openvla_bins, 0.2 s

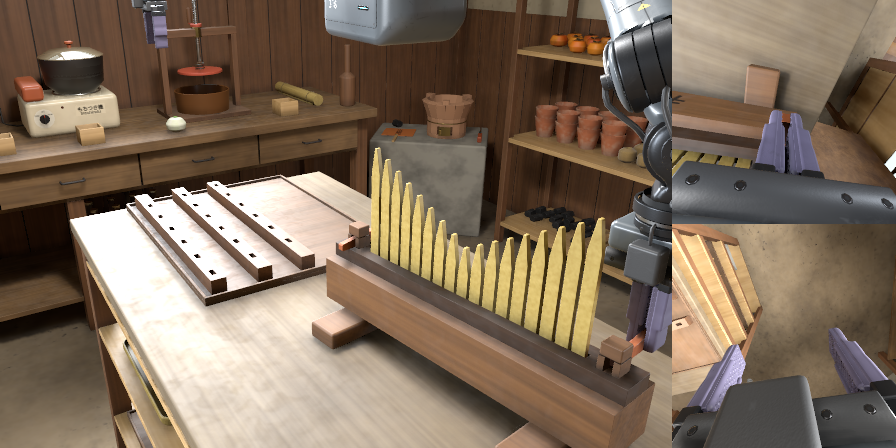R -438 -449 1548, 1 92 39, -44 -34 83, 94. L 330 117 672, 1 92 38, 63 29 -72, 8. Base. Camera 1376, -1 -92 -39

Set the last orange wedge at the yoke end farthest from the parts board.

128 128 128 128 128 128 255 128 128 128 128 128 128 64 128 128 128
